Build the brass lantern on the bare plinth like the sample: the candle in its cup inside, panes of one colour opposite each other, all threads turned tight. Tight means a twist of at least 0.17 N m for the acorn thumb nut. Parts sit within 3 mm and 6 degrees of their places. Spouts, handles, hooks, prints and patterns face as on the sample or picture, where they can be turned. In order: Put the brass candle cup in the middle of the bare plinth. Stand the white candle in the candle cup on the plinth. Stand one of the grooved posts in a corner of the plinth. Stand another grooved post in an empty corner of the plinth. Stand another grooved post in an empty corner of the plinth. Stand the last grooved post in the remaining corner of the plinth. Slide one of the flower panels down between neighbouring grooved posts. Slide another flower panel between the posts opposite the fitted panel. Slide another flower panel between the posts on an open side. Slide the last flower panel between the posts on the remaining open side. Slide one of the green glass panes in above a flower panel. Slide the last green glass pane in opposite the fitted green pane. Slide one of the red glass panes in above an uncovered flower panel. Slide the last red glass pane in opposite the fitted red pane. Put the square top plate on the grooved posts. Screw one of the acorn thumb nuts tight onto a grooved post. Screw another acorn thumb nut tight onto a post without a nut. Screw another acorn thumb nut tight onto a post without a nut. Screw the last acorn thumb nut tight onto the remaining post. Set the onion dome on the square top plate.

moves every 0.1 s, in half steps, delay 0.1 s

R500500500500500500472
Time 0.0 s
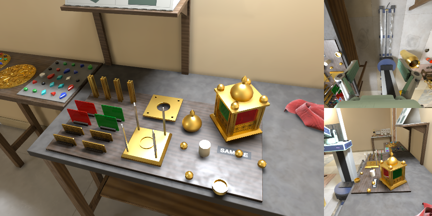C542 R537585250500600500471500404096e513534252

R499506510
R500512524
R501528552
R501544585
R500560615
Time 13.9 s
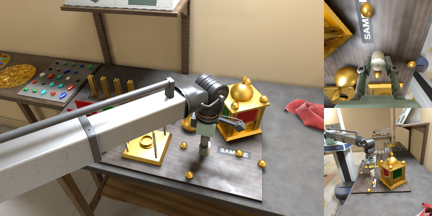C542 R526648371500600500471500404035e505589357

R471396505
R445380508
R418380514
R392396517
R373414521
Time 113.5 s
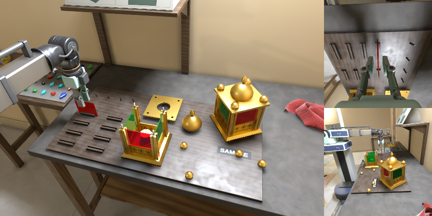C542 R414641423500600500528500596024e406583400

R500504500
R500500500500500500476
hold
R500500500
hold
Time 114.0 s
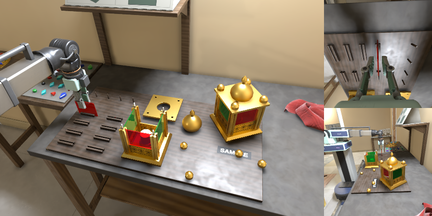C542 R414643423500600500528500596002e406584400

hold
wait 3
R500484500
R502462498
R506422497
R515388491
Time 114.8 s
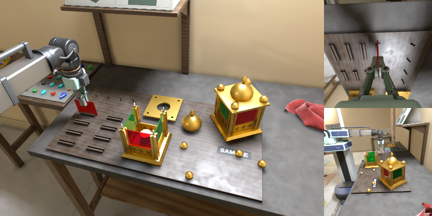C542 R414639423500600500528500596002e406579399

R536368484
R559364472
R587380459
R606398449
R625422440
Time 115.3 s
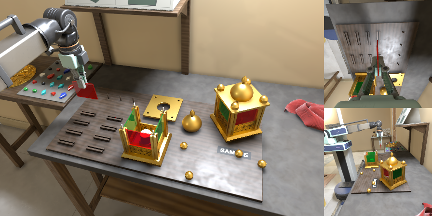C542 R425613418500600500528500596002e417557394

R635442437
R641458434
R644466432
R644470432500502498500
R644474432
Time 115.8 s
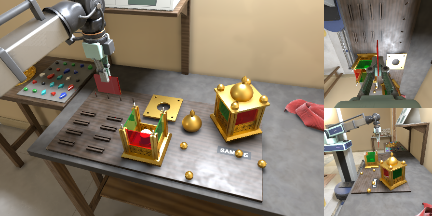C542 R454602404499600500528500596002e443548383

R639482434
R629492439
R593512455
R555526473
R523526488
